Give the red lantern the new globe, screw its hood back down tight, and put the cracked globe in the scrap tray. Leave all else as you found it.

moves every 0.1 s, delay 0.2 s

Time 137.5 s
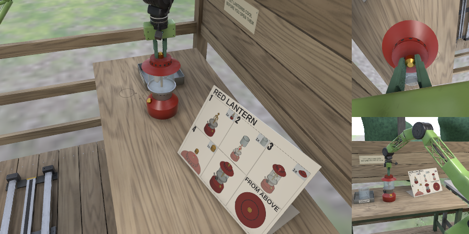C542 R484641487500600500402500482022e416527408

hold
hold
R500500500500500500525
hold
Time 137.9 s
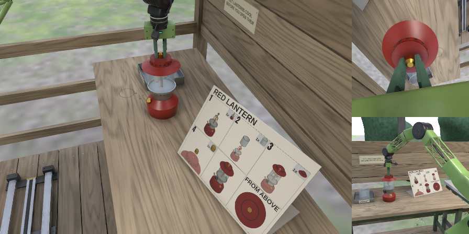C542 R484641487500600500401500487022e416527408

hold
hold
hold
hold
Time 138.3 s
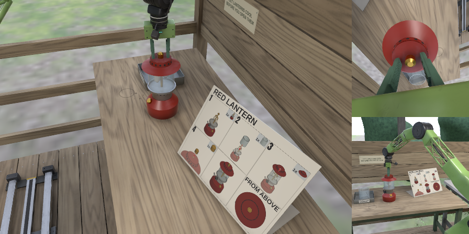C542 R484641487500600500401500487047e416527408

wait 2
R500489500
R499476499500500500508
R496464495503500497500
R493459492507500494518
R489459487509500492500
